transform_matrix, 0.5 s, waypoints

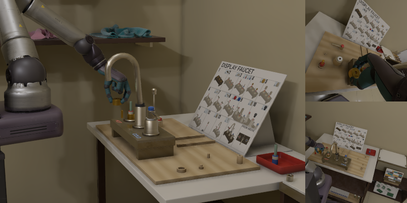R 433 105 142, 0 0 -100, 80 -60 1, 27, tips 15 25 124, 24 66 125, 6 67 126, -10 43 56, -22 41 51. Base. Camera -380 -1370 479, 54 82 -20, 84 -55 0
matrix: 0.599 0.801 0.004 0.433 0.801 -0.599 -0.004 0.105 -0.001 0.005 -1.000 0.142; gripper: 0.027; thumb: 0.015 0.025 0.124; index: 0.024 0.066 0.125; middle: 0.006 0.067 0.126; ring: -0.010 0.043 0.056; little: -0.022 0.041 0.051
base: 0.000 0.000 0.000

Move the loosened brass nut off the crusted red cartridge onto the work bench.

matrix: 0.599 0.801 0.001 0.428 0.801 -0.599 0.002 0.141 0.002 0.000 -1.000 0.043; gripper: 0.012; thumb: 0.017 0.044 0.119; index: 0.022 0.058 0.123; middle: 0.006 0.057 0.122; little: -0.021 0.041 0.052
